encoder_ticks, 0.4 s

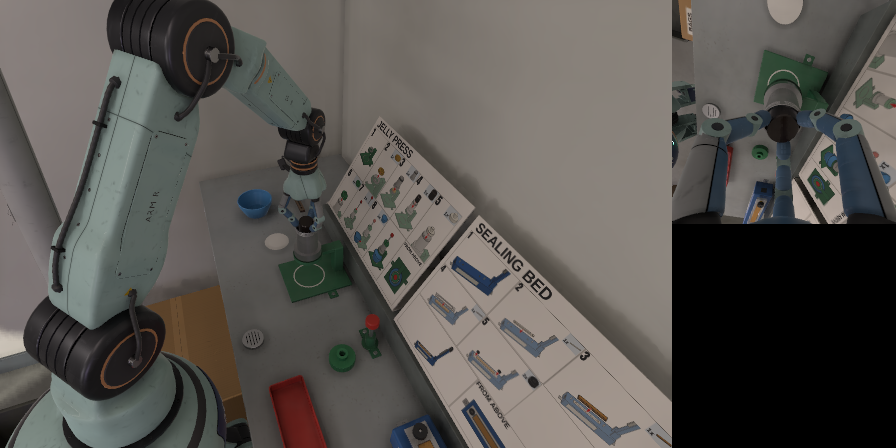R joints -32 23 106 -5 44 56, 393 251 965, 0 0 -100, 94 -35 -1, 35, tips 0 -26 146, 21 13 146, -23 13 147. Torso joints 285. Base. Camera 104 -390 1571, 38 65 -66, 87 -49 1
1685,2314,3257,1990,2554,2685,35,0,-26,146,21,13,146,-23,13,147,285,0,0,2048

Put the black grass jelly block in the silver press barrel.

1682,2310,3244,1991,2570,2686,51,0,-35,146,30,18,146,-31,17,147,285,0,0,2048
